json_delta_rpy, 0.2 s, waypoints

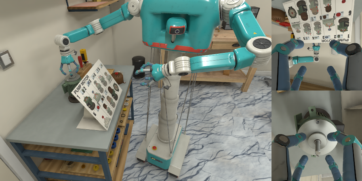R 413 -598 1034, 1 0 -100, 62 78 0, 59, tips 0 -36 123, 36 0 123, 0 36 123, -36 0 123. L 415 -54 1132, 1 -91 -42, 71 30 -63, 70, tips 0 42 123, 42 0 123, 0 -41 123, -42 0 123. Base. Camera 1059 257 1528, -73 -40 -56, -46 89 -3

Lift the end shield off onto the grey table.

{"right": {"position": {"x": 0.7, "y": 1.1, "z": -16.0}, "grip": 0.46, "thumb": {"thumb_x": 0.0, "thumb_y": 1.4, "thumb_z": 0.0}, "index": {"index_x": -2.1, "index_y": 0.0, "index_z": 0.0}, "middle": {"middle_x": 0.0, "middle_y": -2.6, "middle_z": 0.0}, "ring": {"ring_x": 2.1, "ring_y": 0.0, "ring_z": 0.0}}, "left": {"position": {"x": 0.3, "y": 0.0, "z": -0.1}, "grip": 0.56, "thumb": {"thumb_x": 0.0, "thumb_y": 0.6, "thumb_z": -0.4}, "index": {"index_x": 0.3, "index_y": 0.0, "index_z": 0.0}, "middle": {"middle_x": 0.0, "middle_y": -0.7, "middle_z": 0.5}, "ring": {"ring_x": -0.2, "ring_y": 0.0, "ring_z": -0.1}}, "base": {"forward": 0.0, "left": -0.1, "turn_left": 0.0}}
